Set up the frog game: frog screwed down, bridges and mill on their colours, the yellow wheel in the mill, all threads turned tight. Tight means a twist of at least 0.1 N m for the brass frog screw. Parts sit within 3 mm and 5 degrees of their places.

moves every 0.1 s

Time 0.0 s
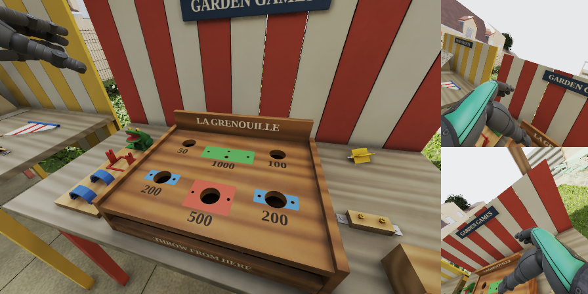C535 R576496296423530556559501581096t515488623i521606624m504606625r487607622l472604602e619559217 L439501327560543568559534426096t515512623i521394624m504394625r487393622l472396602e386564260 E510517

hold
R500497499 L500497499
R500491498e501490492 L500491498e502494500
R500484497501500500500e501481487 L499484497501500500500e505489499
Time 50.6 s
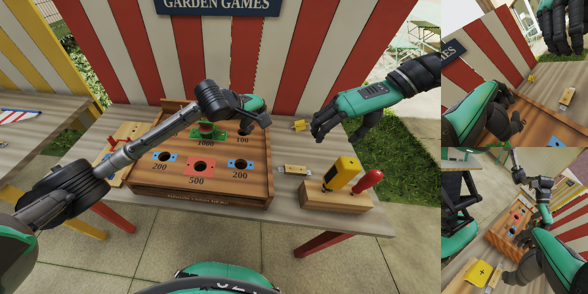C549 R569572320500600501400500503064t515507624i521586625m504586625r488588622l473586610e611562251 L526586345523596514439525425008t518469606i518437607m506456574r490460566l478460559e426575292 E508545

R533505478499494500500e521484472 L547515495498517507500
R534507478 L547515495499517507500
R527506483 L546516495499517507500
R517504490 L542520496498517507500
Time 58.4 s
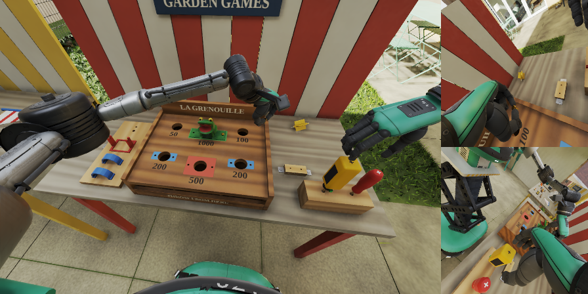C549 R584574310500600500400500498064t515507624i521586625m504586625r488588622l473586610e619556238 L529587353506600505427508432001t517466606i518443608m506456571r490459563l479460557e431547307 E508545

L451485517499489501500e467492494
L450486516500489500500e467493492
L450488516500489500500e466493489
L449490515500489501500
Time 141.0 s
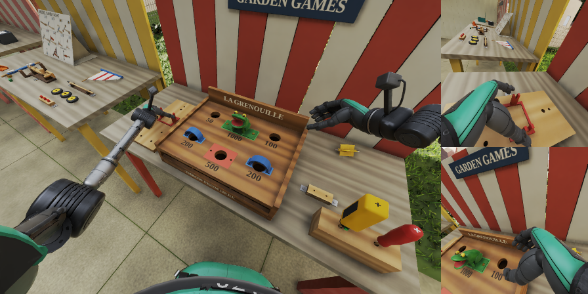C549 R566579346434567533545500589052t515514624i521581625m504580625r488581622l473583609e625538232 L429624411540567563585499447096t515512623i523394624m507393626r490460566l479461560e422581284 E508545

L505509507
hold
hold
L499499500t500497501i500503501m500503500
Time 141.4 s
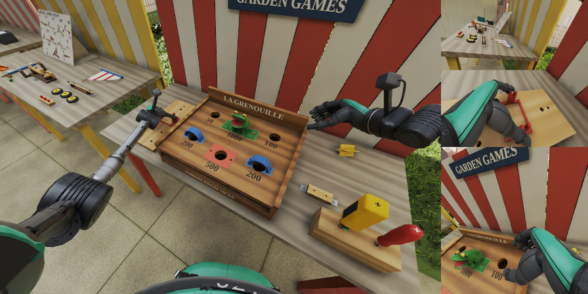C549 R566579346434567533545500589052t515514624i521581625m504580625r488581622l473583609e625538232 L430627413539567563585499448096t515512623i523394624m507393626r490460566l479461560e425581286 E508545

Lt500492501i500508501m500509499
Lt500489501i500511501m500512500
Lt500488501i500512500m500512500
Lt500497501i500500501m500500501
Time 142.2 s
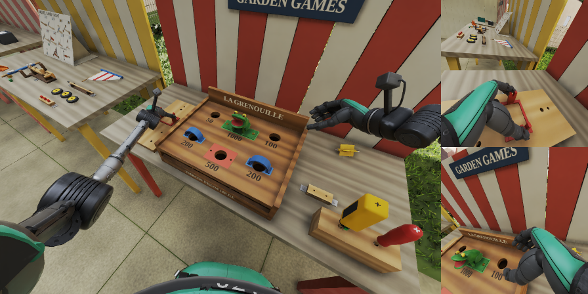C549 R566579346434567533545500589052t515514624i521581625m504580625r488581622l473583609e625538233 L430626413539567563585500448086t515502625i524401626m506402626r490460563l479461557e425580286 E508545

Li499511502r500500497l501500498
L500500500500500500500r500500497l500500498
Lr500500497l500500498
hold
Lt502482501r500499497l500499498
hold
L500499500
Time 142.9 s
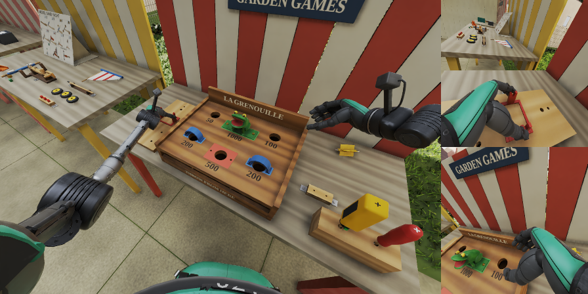C549 R566579346434567533545500589052t515514624i521581625m504580625r488581622l473583609e625538233 L430626413539567563585500448085t514502625i524402626m507402626r491459558l479460553e425581286 E508545

L500490500r499499498l500499498
L500479499e490498498
L502470498e487498497
L503464495t502482502r500498499l500499499e487498496
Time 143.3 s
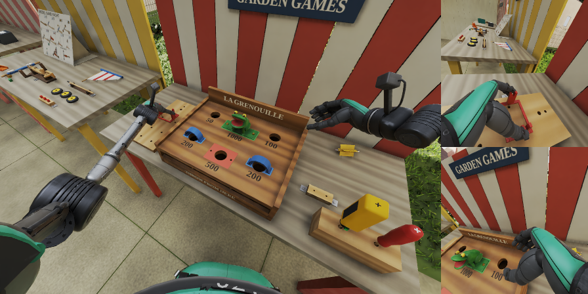C549 R566579346434567533545500589052t515514624i521581625m504580625r488581622l473583609e625538232 L431619412539567563585500448085t515502625i524402626m506403626r490459556l478459551e421580285 E508545

L505456493e487498496
L506449492e487496497
L511448487e489497497
L516450482e490498496
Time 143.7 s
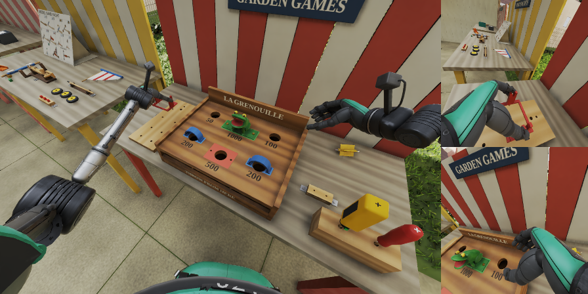C549 R566579346434567533545500589052t515514624i521581625m504580625r488581622l473583609e625538232 L434599409539567563585500448086t515503625i524402626m506403626r490457556l478458551e416579284 E508545

L524463473
L530476465
L535488461
L537496460
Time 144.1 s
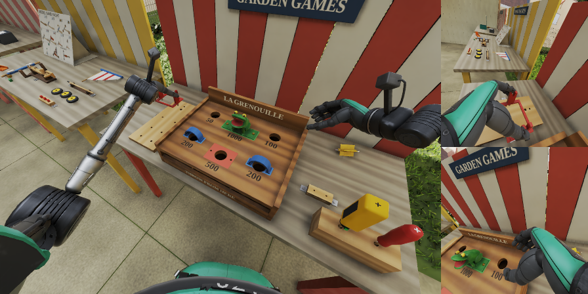C549 R566579346434567533545500589052t515514624i521581625m504580625r488581622l473583609e625538232 L446587395539567563585500448086t516503625i524402626m506403626r490457556l478458551e415583279 E508545

L538500459e505514484
L538500459e506512486
L538500459e508512487
L538500459e511512488
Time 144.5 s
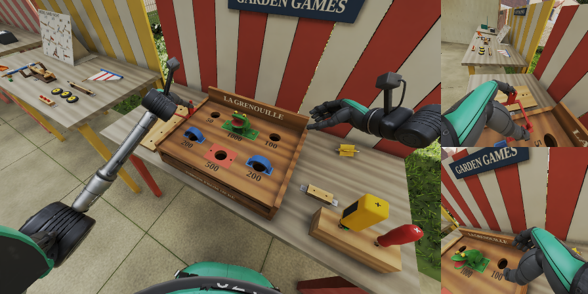C549 R566579346434567533545500589052t515514624i521581625m504580625r488581622l473583609e625538232 L462587377539567563585500448086t516503625i524402626m506403626r490457556l478458551e417588272 E508545

L538501459500500500500e514512489
L539500459e516511490
L539500459e517510491
L537501459e518510492
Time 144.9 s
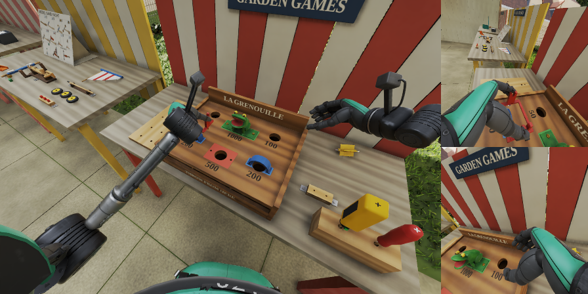C549 R566579346434567533545500589052t515514624i521581625m504580625r488581622l473583609e625538232 L478587359539567564585500448086t516503625i524402626m506403626r490457556l478458551e423593267 E508545

L534505463e517509491
L530511468e515508490
L525517474e511507488
L521522479500500500500e508506487
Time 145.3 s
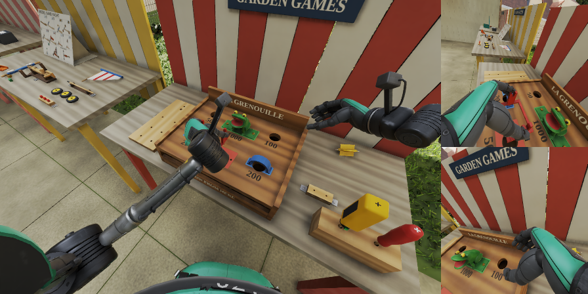C549 R566579346434567533545500589052t515514624i521581625m504580625r488581622l473583609e625538232 L491592345539567564585500448086t516503625i524402626m506403626r490457556l478458551e429597263 E508545

L516522483t500481501i498511501e506505488
L512518487e504504491
L506510493e502502495
L502502498e501500499
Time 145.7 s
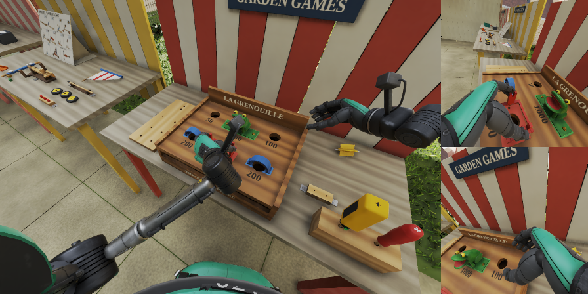C549 R566579346434567533545500589052t515514624i521581625m504580625r488581622l473583609e625538232 L496599340539567564585500448085t515502625i523403626m506403626r490457556l478458551e431598259 E508545

Le500499500
hold
hold
hold
hold
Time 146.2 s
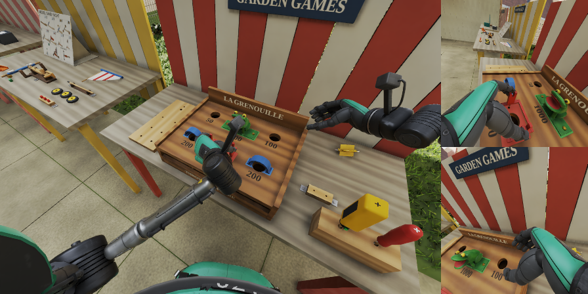C549 R566579346434567533545500589052t515514624i521581625m504580625r488581622l473583609e625538232 L496599340539567563585500448085t514502625i523403626m506403626r490457556l478458551e430598259 E508545

L500501499
L499503499499502500500
L499504500499503500500
L498504500499503500500
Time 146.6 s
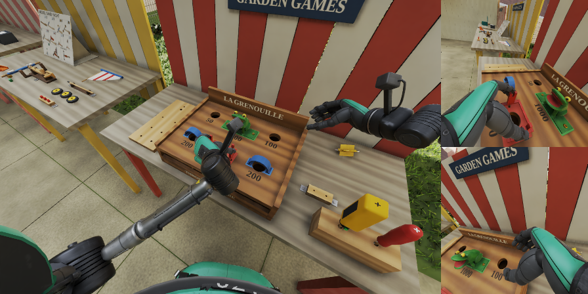C549 R566579346434567533545500589052t515514624i521581625m504580625r488581622l473583609e625538232 L496601340540568562584499446085t514502625i523403626m506403626r490457556l478458551e429598258 E508545

L499503500499503500500
L500503499
L500502499
L500502500
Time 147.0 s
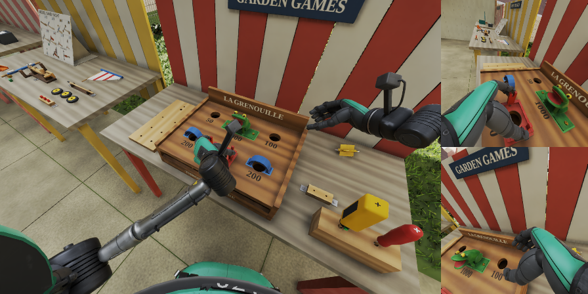C549 R566579346434567533545500589052t515514624i521581625m504580625r488581622l473583609e625538232 L496603339542568560583499444085t514502625i523403626m506403626r490457556l478458551e428598258 E508545

L500502500
L500503500
L499504500
L499505500
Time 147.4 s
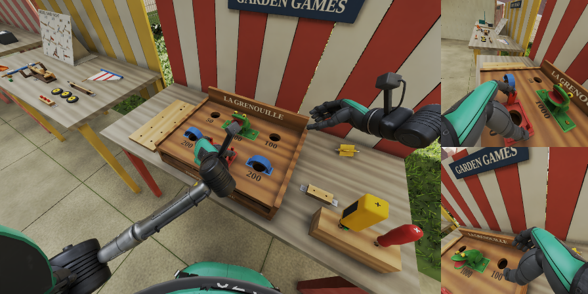C549 R566579346434567533545500589052t515514624i521581625m504580625r488581622l473583609e625538232 L496604340542568560583499444085t514502625i523403626m506403626r490457556l478458551e428598257 E508545

L500505500
L500505500
L500503499
hold
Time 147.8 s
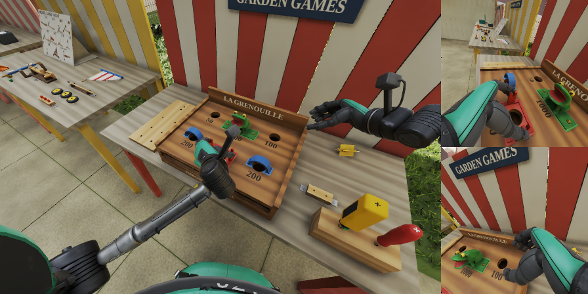C549 R566579346434567533545500589052t515514624i521581625m504580625r488581622l473583609e625538233 L496606340542568560583499444085t515503625i523403626m507403626r490457556l478458551e427598257 E508545

L500502500
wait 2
Rt500499500i500501500m500499500
Rt500494501i499507501m500490497r500494498l500499500
Rt500485501i497516501m501471480r501476488l502483498
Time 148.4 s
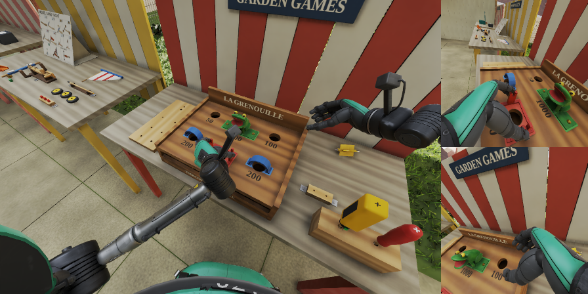C549 R566579346434567533545500589054t515510625i520585626m504574623r488577621l473582609e625538233 L496606340542568561583500444085t515503625i523403626m507403626r490457556l478458551e427598256 E508545

Rt500478500i495519500m502466461r502460465l505463484
Rt500480498i495518497m502475456r502468455l506459462
Rm501490473r502484458l505475455
Rm501499488l502492469
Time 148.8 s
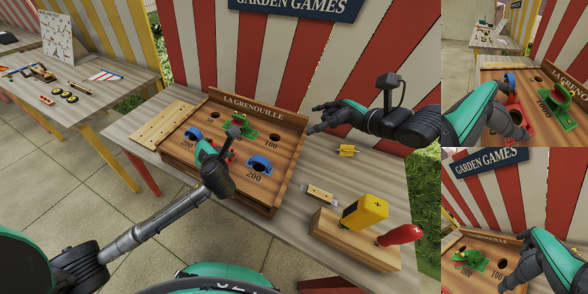C549 R566579346434567533545500589071t515488623i515605624m506543579r490540572l479538569e625538233 L496606340541568561583500444085t515503625i523403626m507403626r490457556l478458551e427598257 E508545

Rm500500495
hold
Rr500500499l500500498
Rm500500499
Rl500500498
hold
Rl500500499
hold
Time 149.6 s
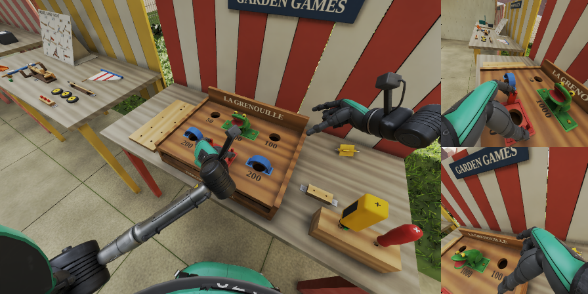C549 R566579346434567533545500589072t515488623i515606623m506544574r490540566l479539560e625538233 L496606340541568561583500444085t515503625i523403626m507403626r490457556l478458551e427598256 E508545

Rl500501499 L500500500500500500500
hold
hold
hold
L500499500500500500500
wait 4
R508501502499498496500t500505501i500489502 L500500500t500490501i500506501m500505500
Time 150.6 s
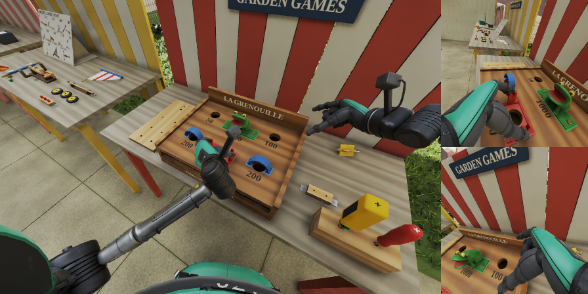C549 R566579346434567533545500589072t515488623i515606623m506544574r490540566l479539560e625538233 L496606340541568561583500444085t515503625i523403626m506403626r490457556l478458551e427598257 E508545

R519502505498496492500t500510501i500483502 Lt500499500i500501500m500501500
R529503509497495488500t500511501i500483501 Lt500501500i500499500m500499500
R535504511496494486500t500513500i500488500 Lt500501500i500498500m500498500
R537505511495492484500t500513500i500490500 Lt500501500i500498500m500498500
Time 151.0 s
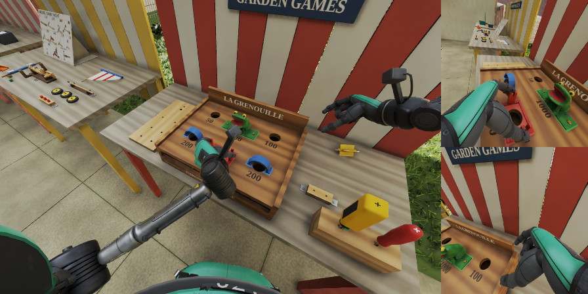C549 R580582350445580524537497593048t515502624i515586625m506544574r490540566l479539560e625537234 L496606340541568561583500444090t515506624i523401626m506401626r490457556l478458551e427598257 E508545

R538505511495492483500t500513500i500494500 L499498499t500498500i500501500m500501500
R538505511496492483500t500505500i500495500 L496491495t500503500i500497500m500495500
R539506511496493483500t501518499i502481498m500500498r500500498l500500498 L493481491499500499500t501507499i500495499m500493500r500501502l500500503
R538507510496493483500t500503500i500499500m501500500r499500500l501500500 L491474489t501508498i500494499r500502506l501502505
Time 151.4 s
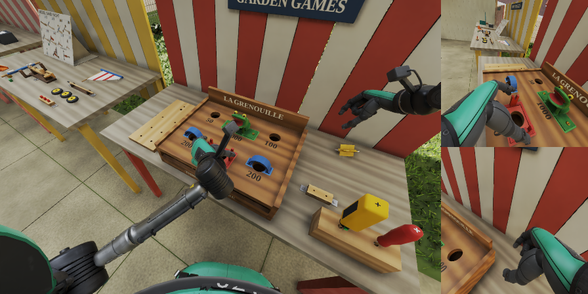C549 R597585354465593513525496597026t516516624i516572625m506544573r490540565l479539559e623537240 L494600337542568560583499444096t515510624i523397625m506396626r490458557l478458552e427598256 E508545

R536509510496492483500t501514499i501489499m500500499r500500499l500500499 L489471491500501500500t500504499r500502505l501503506
R535514510496493484500t499495501i499510501m500500501r500500501l500500501 L484473501500504500500r500503504l500501503e486494506
R534520510496494485500t499495500 L478477512500507500500r500502503l500500502e477490509
R534528510497494487500 L472484527500511500500r500501503l500500502e467486508
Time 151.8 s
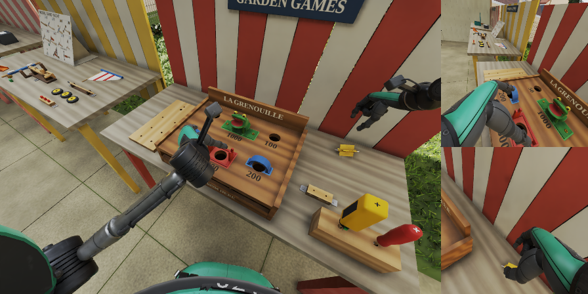C549 R613592359485599504514498599031t515515625i515579626m506544574r490540566l478539559e621538247 L487589339546568557578499438096t515513623i523394624m506394626r490461563l478460557e421596258 E508545

R534535510498495489500 L467490538500514500500e462482506
R531539508498497491500 L465491543501515500500r500500502e460478506
R526539507498497492500 L465492543501515500500r500499502l500500501
R520531505499497494500 L464493543501515500500
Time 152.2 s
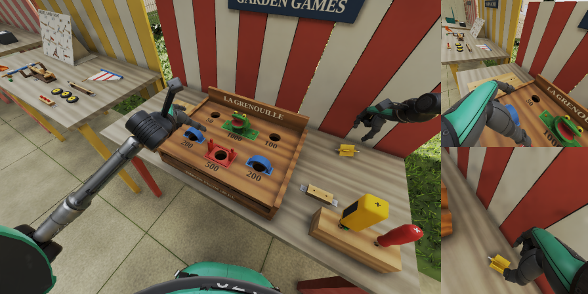C549 R626609362497600500508500600034t515513624i515580626m506544574r490540566l478539560e617544255 L473586357558568545562499422096t515513623i523394624m506394626r490460565l478460559e405587261 E508545

R514521503500498496500e493505510 L464493542501515500500
R507511501500500497500 L469494536500516500500l501501501
L474496528500517499500
R500500500 L480498521501518499500
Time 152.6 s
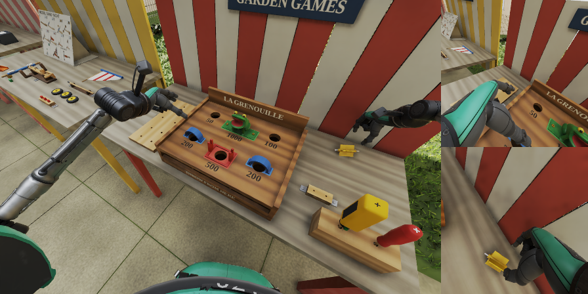C549 R629613363500600500507500600034t515513624i515580626m506544574r490540566l478539560e615545258 L461584371567568530541499409096t515513623i523394624m506394626r490460566l479461560e395576265 E508545

L484499517501519500500
L485500515501519500500
L485500514500518500500
L486500514500518500500
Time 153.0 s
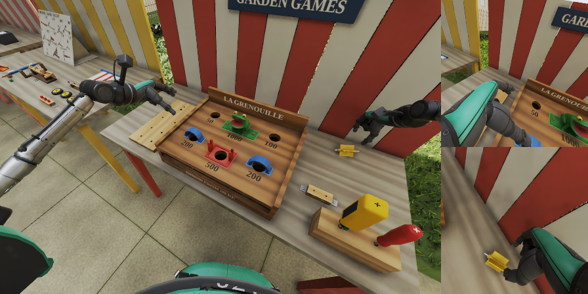C549 R629613363501600500507500600034t515513624i515580626m506544574r490540566l478539560e615545258 L455584376573567510515499401096t515513623i523394624m506394626r490460566l479461560e390568270 E508545

L486500514500519500500
L487500514501519500500
L488499513501519500500
L488499513501518500500
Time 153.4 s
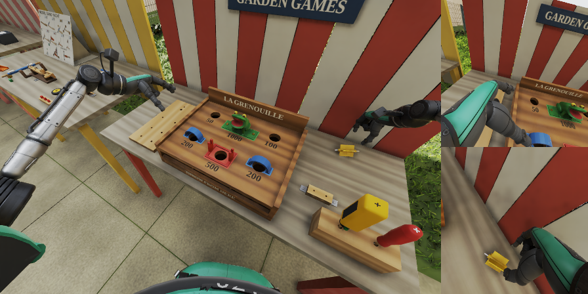C549 R629613363501600500507500600034t515513624i515580626m506544574r490540566l478539560e615545257 L449584382574567490487499401096t515513623i523394624m506394626r490460566l479461560e397567279 E508545

L489499512501517500500
L492500509501513500500
L495500505500508500500
L497500502500504500500
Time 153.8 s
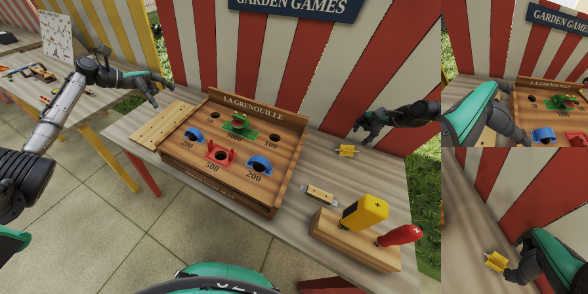C549 R629613363501600500507500600034t515513624i515580626m506544574r490540566l478539560e615545257 L445584385572566478470500405096t515513623i523394624m506394626r490460566l479461560e404563289 E508545

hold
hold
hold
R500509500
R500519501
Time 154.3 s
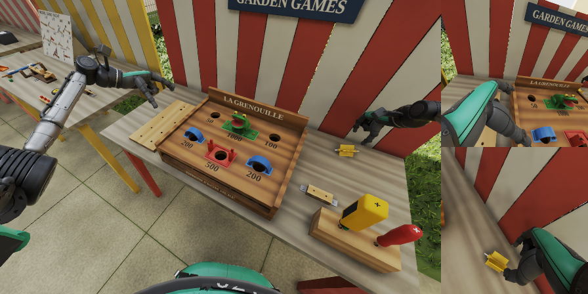C549 R629614363501600500507500600034t515513624i515580626m506544574r490540566l478539560e614546258 L445584385571566478470500405096t515513623i523394624m506394626r490460566l479461560e405562290 E508545

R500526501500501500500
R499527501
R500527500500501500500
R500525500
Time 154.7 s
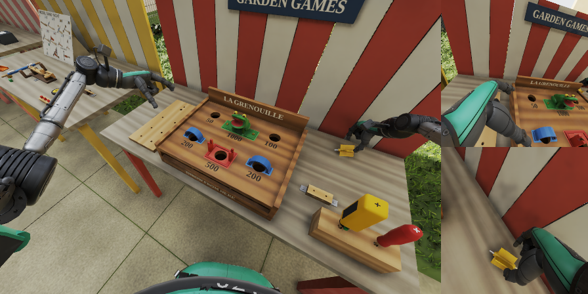C549 R629626363500600500508500600034t515513624i515580626m506544574r490540566l478539560e611551261 L445584385571566478470500405096t515513623i523394624m506394626r490460566l479461560e405562290 E508545

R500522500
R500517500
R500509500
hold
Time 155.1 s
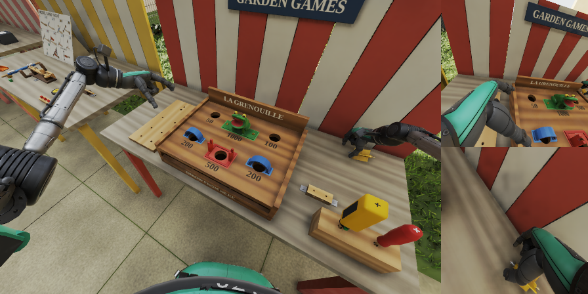C549 R629633363500600500509500600034t515513624i515580626m506544574r490540566l478539560e607555263 L445584385571566478470500405096t515513623i523394624m506394626r490460566l479461560e405562290 E508545

hold
hold
hold
R500489500
R500478500
